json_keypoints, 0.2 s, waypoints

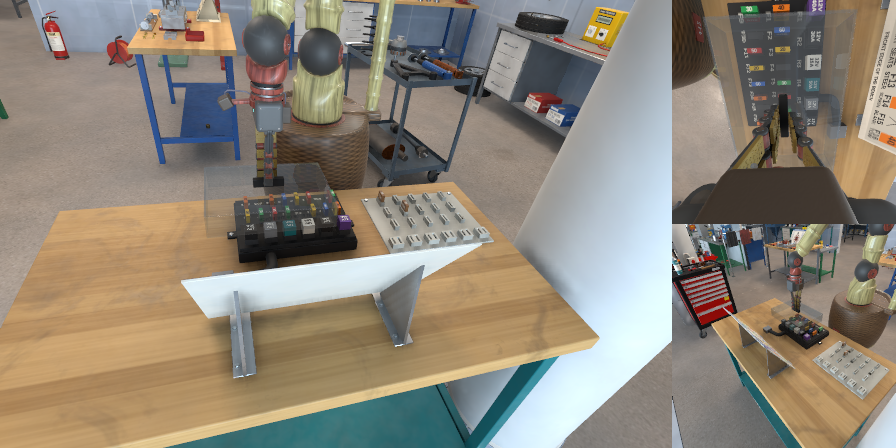R 440 -151 167, 1 -2 -100, 99 14 1, 13. Camera 1174 -133 606, -77 16 -61, 13 99 9
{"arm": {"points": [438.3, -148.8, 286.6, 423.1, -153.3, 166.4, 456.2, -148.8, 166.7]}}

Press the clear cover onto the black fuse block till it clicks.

{"arm": {"points": [428.3, -106.9, 287.3, 419.4, -109.1, 167.2, 439.2, -106.4, 167.3]}}
